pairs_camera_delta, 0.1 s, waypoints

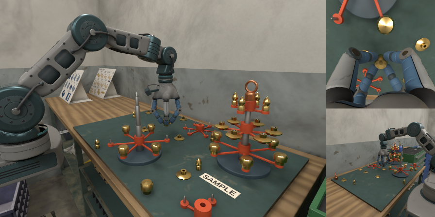R 14 47 759, 3 96 26, 0 -26 96, 25, tips 0 -22 156, 22 0 157, 0 22 157, -22 0 157. Base. Camera 339, -1 -96 -26

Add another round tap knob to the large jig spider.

position x=+15 y=-7 z=-76 rotation rx=+0.5 ry=+1.2 rz=+0.9 grip=-15 thumb thumb_x=+0 thumb_y=+12 thumb_z=-6 index index_x=-22 index_y=+0 index_z=-12 middle middle_x=+0 middle_y=-21 middle_z=-11 ring ring_x=+21 ring_y=+0 ring_z=-12 | base forward=+0 left=+0 turn_left=+0.0
